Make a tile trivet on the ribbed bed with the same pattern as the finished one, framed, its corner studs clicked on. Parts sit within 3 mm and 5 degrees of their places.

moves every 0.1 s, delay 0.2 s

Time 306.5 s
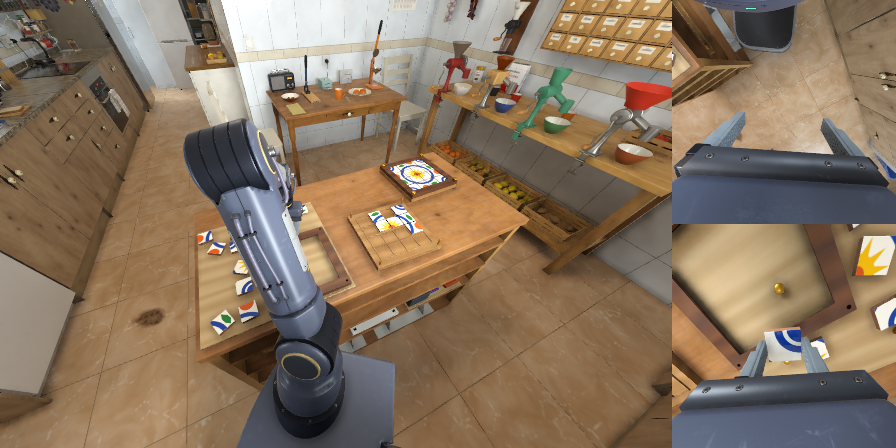C547 R459650376499600500400499499048e464542315 L385590203500600500483500402110e452537163 E421547

R565499491500492499500e530496497
R566500491500491500500e526497498
R567499491500491500500e516500502
R566499491500491499500
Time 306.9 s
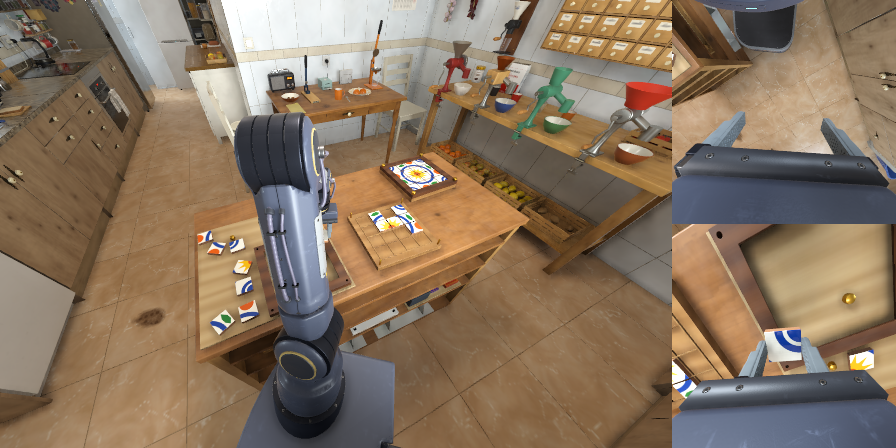C547 R488650373500600500401500486048e481539315 L385590203500600500483500402110e452537163 E421547

R566499491500491499500
R566500492500491499500
R565502492500491500500
R563505492500491500500
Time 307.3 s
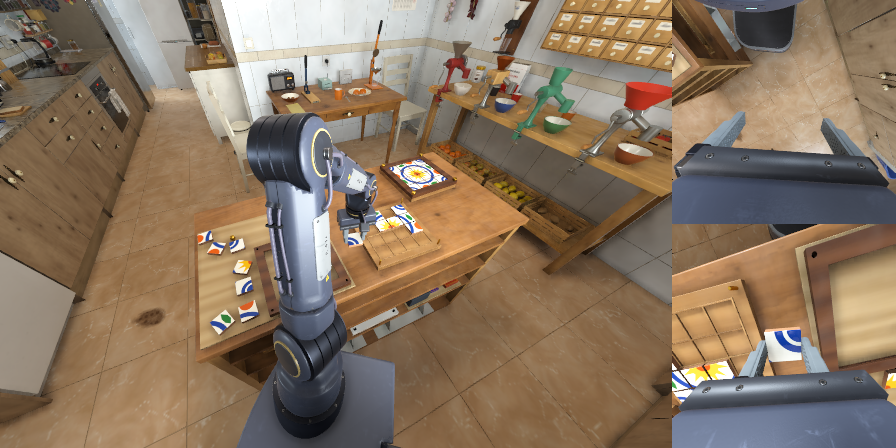C547 R516650369500600500404500473048e484540318 L385590203500600500483500402110e452537163 E421547

R546513493501493499500
R528520495501494499500
R512515497
hold
